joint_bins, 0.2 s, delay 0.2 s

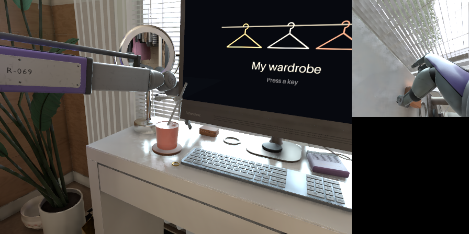R joints 61 82 176 -19 -35 -3, 398 -714 37, -21 -32 -92, 60 -79 14, 55, tips 16 -4 122, 16 97 120, 6 36 86, -9 31 79, -18 33 71. Torso joints 591. Camera -445 -394 335, 92 -25 -30, -26 -97 2

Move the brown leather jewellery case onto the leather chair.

128 127 129 110 130 167 152 128 128 128 128 128 128 128 128 128 128 128 128 128 128 128 128
